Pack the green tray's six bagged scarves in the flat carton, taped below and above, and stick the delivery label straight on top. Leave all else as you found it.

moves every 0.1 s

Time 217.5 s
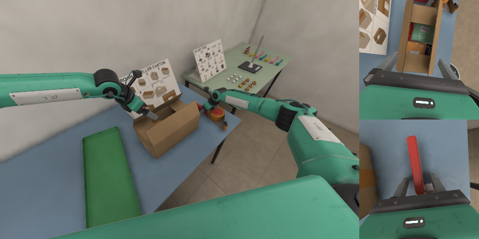C549 R542669417470590530570500571060e603588324 L463605352537587533565500424110e364537287 E489549

hold
hold
R500498499500500500460
R500498499500500500460
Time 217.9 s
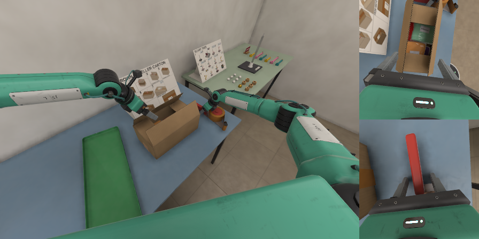C549 R542670417470590530570500571059e602588324 L463605352537587533565500424110e364537287 E489549

R500498499500500500460
R500499498500500500463
hold
hold
R500499499
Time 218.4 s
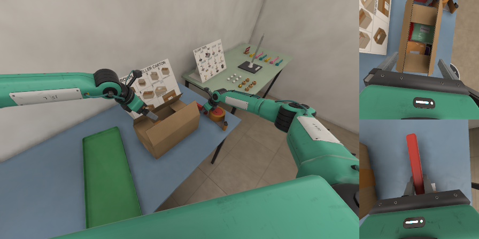C549 R542670417470590530570500571022e603588324 L463605353537587533565500424110e364537287 E489549

R500499499500500500500
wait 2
R499498499
R499493499
R500485499
R500471499
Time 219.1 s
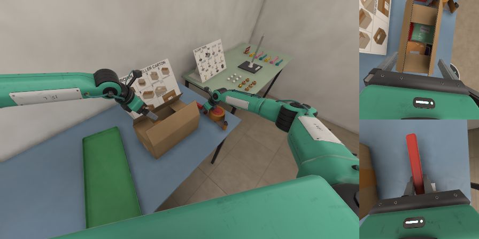C549 R542668417469590530570500571022e604587324 L463605352537587532565500424110e364537286 E489549

R500458498
R500451498
R500454498e506480503
R499471499e501486504
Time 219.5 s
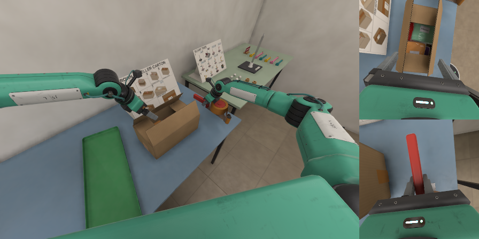C549 R542650417469590531571500571022e609580324 L463605352537587533565500424110e364537287 E489549

R500488500e497494504
hold
hold
hold
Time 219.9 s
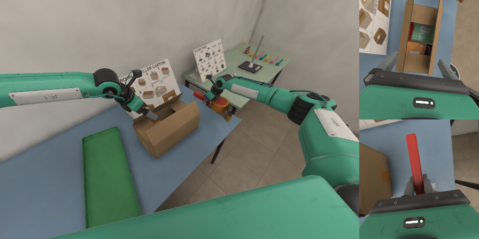C549 R542647417469590530570500571022e609578324 L463605352537587532565500424110e364537286 E489549

R500498498500500498500
R502495503503505503500 L499499497
R506489512510514513500 L498500497
R510485517514519521500 L498500496
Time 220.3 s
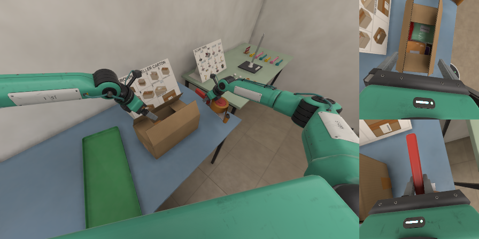C549 R544645421463582543579503561022e613579321 L462605352537587532565500424110e364537286 E489549

R511483517513520525500 L498500495500501500500
R510484517511520528500 L498499496
R509484516509519529500
R509484515508518530500e505518488
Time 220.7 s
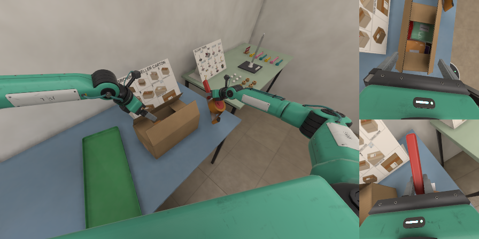C549 R547639429450554568586531540022e620586313 L462605351538587532565500424110e363537286 E489549

R510484515508518531500e502519489
R509485512507515528500e497527489
R506487509506511523500
R506488508506510519500
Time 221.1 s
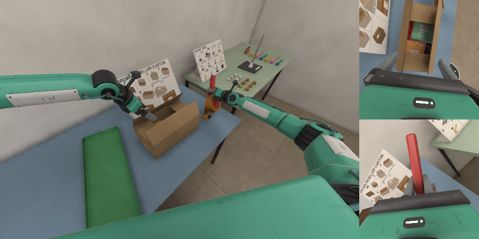C549 R551634434449526582575559528022e619598307 L462606351538587532565500424110e363537286 E489549

R506489507505509518500
R507488508506509519500
R509489508507509520500
R510490507507509520500e443551485
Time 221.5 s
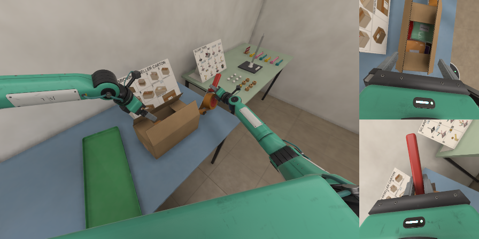C549 R554631438455504589560576526022e604623298 L462606351538587532565500424110e363537286 E489549

R510487508508509522500e434541492
R511484510510510524500e420533499
R509489508509509522500e427520504
R503492504505505513500e458507505
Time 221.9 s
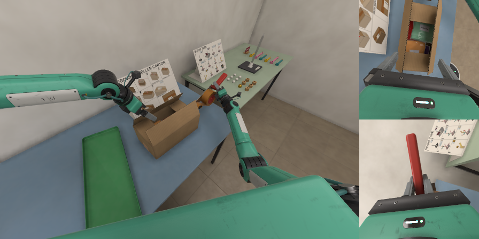C549 R559628441469481593538587530022e576637296 L462606351538587532565500424110e363537286 E489549

Re485500504
Re497498503
R499496499500500501500
hold
